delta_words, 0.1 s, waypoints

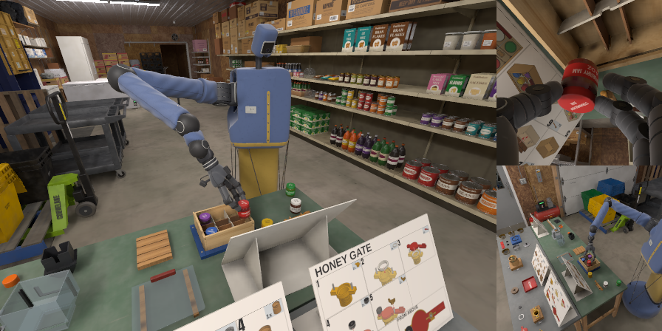R -50 532 746, 53 83 -17, 13 11 98, 41, tips 0 -31 177, 15 36 178, -15 29 178. Base. Camera 1485, -1 44 90, 100 2 0

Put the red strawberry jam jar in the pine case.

R left 9 down 47 near 2 ccw 1 close 15t500511497i500499500m500484495 B500501500
